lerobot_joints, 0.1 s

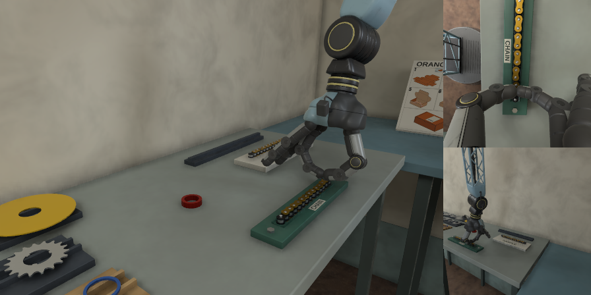R joints 42 40 25 134 -12 13 -12, 486 -76 899, 1 25 -97, 100 5 2, 0, tips 0 -12 158, 30 119 162, 0 8 160, -30 120 161. Torso joints 605. Camera 221 524 1159, 65 -70 -30, -74 -68 0
{"j1.pos": 41.6, "j2.pos": 40.4, "j3.pos": 25.4, "j4.pos": 134.3, "j5.pos": -11.9, "j6.pos": 13.1, "j7.pos": -12.5, "grip.pos": 0, "thumb_x.pos": 0.0, "thumb_y.pos": -12.2, "thumb_z.pos": 158.0, "index_x.pos": 30.3, "index_y.pos": 119.2, "index_z.pos": 161.8, "middle_x.pos": 0.0, "middle_y.pos": 7.6, "middle_z.pos": 160.1, "ring_x.pos": -30.3, "ring_y.pos": 120.4, "ring_z.pos": 160.6, "t1.pos": 605.3}

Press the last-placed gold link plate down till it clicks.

{"j1.pos": 40.7, "j2.pos": 41.5, "j3.pos": 24.6, "j4.pos": 134.1, "j5.pos": -12.1, "j6.pos": 12.1, "j7.pos": -12.3, "grip.pos": 0, "thumb_x.pos": 0.0, "thumb_y.pos": -10.2, "thumb_z.pos": 157.3, "index_x.pos": 30.3, "index_y.pos": 114.7, "index_z.pos": 165.2, "middle_x.pos": 0.0, "middle_y.pos": 4.3, "middle_z.pos": 158.5, "ring_x.pos": -30.3, "ring_y.pos": 113.3, "ring_z.pos": 165.7, "t1.pos": 605.3}
